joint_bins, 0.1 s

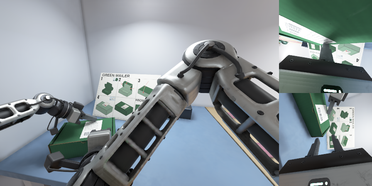R joints 120 5 -116 126 -134 98 42, 443 -19 123, 93 -10 -34, 34 -4 94, 40. L joints 93 23 -96 55 -48 47 -50, 652 32 91, 32 -73 -61, 92 40 0, 0. Torso joints 300. Base. Head -18 18. Camera 128 -29 377, 90 -30 -31, -31 -95 0

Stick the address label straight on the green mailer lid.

128 128 128 128 128 128 128 93 130 138 125 141 129 125 130 0 128 128 128 128 128 128
